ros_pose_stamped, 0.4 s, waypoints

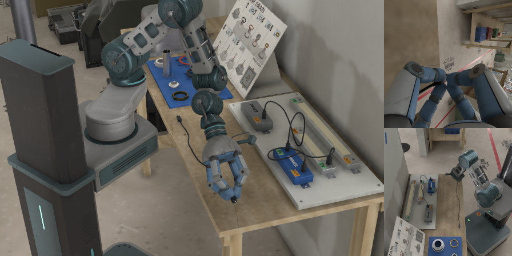R 111 -399 74, -43 -65 -63, -84 4 54, 9, tips 0 -18 155, 10 0 150, 0 10 150, -17 0 154. Base. Camera -936 -1148 1092, 65 55 -53, 63 -77 -2
pose: {position: {x: 0.1115, y: -0.3991, z: 0.0739}, orientation: {x: 0.692, y: -0.578, z: 0.051, w: 0.429}}
gripper: {position: 0.0090}
thumb: {thumb_x: 0.0000, thumb_y: -0.0185, thumb_z: 0.1545}
index: {index_x: 0.0097, index_y: 0.0000, index_z: 0.1504}
middle: {middle_x: 0.0000, middle_y: 0.0096, middle_z: 0.1503}
ring: {ring_x: -0.0171, ring_y: 0.0000, ring_z: 0.1543}
base: {forward: 0.0000, left: 0.0000, turn_left: 0.000}

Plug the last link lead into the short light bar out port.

pose: {position: {x: 0.1720, y: -0.3917, z: 0.1595}, orientation: {x: 0.700, y: -0.634, z: 0.089, w: 0.315}}
gripper: {position: 0.0000}
thumb: {thumb_x: 0.0000, thumb_y: 0.0039, thumb_z: 0.1413}
index: {index_x: -0.0146, index_y: 0.0000, index_z: 0.1322}
middle: {middle_x: 0.0000, middle_y: -0.0148, middle_z: 0.1321}
ring: {ring_x: 0.0161, ring_y: 0.0000, ring_z: 0.1302}
